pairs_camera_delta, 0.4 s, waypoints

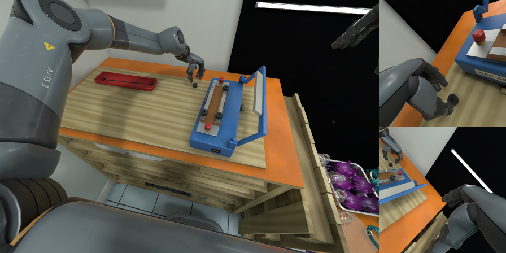R 389 -166 328, 0 61 80, -7 -79 60, 96, tips 17 -13 122, 29 106 123, 6 107 125, -18 107 121. L 27 -238 701, 0 61 79, -73 55 -42, 34, tips 17 -22 124, 26 -73 125, 6 -72 125, -13 -40 66. Base. Camera 481, 0 -60 -80

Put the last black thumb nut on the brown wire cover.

R: position x=+0 y=+0 z=-1 thumb thumb_x=+0 thumb_y=+0 thumb_z=+0 index index_x=+0 index_y=+0 index_z=+0 middle middle_x=+0 middle_y=+0 middle_z=+0 ring ring_x=+0 ring_y=+0 ring_z=+0 | L: position x=+0 y=+22 z=+28 rotation rx=+0.4 ry=-0.2 rz=-0.3 grip=-1 thumb thumb_x=+0 thumb_y=+0 thumb_z=+0 index index_x=+1 index_y=+0 index_z=+0 middle middle_x=+0 middle_y=-1 middle_z=+0 ring ring_x=+0 ring_y=+0 ring_z=-1 | base forward=+0 left=+0 turn_left=+0.0
